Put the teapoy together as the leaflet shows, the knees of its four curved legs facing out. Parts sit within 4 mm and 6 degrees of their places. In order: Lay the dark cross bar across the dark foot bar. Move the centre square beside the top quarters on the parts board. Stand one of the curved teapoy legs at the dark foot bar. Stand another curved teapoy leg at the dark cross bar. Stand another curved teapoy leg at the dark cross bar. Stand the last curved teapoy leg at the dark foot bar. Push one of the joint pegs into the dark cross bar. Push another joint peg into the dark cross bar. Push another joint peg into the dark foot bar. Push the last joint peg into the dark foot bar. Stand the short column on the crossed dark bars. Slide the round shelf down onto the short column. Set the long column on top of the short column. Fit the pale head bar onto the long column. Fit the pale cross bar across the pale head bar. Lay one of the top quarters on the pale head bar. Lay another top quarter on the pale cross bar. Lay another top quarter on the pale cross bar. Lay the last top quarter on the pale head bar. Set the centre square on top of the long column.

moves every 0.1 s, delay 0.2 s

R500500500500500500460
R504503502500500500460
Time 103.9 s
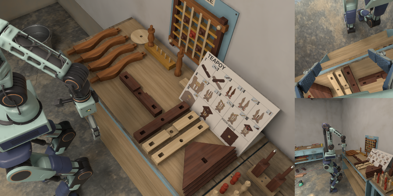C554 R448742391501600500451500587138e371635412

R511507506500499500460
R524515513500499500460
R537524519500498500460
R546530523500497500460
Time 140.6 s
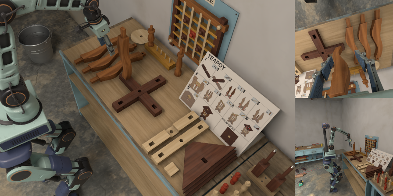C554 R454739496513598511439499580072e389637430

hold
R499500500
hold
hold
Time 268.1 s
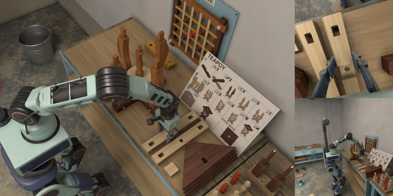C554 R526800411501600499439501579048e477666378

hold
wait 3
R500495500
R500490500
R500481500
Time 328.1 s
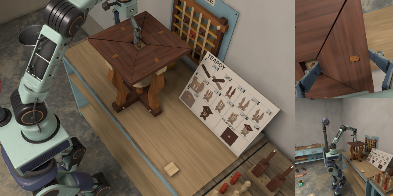C554 R480716493501600500438501579134e442635415

R500499500500500500510
R500498500
R500497500
R500499500
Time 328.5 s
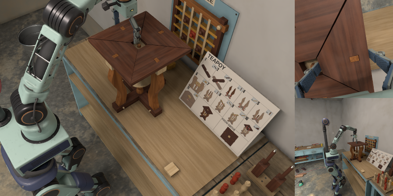C554 R479717493501600500438501579137e442635415

hold
hold
R500496500
R500490500
R500481500
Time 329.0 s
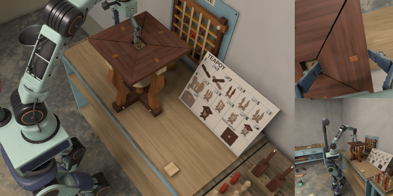C554 R479716493501600500438501579138e441635415

R501475497500501500460
R508477484500507501460
R517485469500515501460
R524492455500522501460
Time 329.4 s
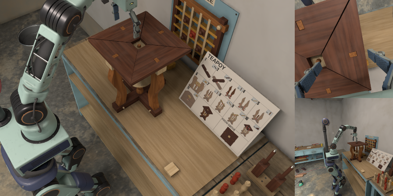C554 R480707492501600500440501580132e440634415

R527495448500525501460
R529496444500526501469
R530496444500526501500
R529496445501526502500e496495479
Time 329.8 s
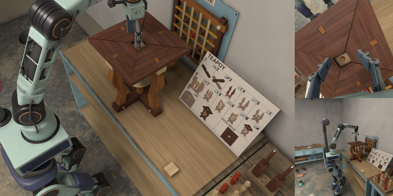C554 R488704475500600501464499593085e436629406

R528498445501525502500
R528502445501524502500
R527507446501523502500
R527514447501521501500
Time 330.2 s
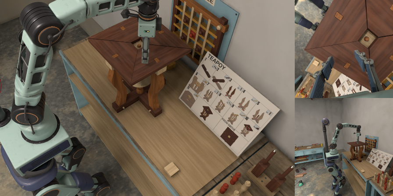C554 R502703448498600504508496600069e433626396

R526521449501519501500
R523530453500517501500
R521537455500515501500
R518542459499513500500
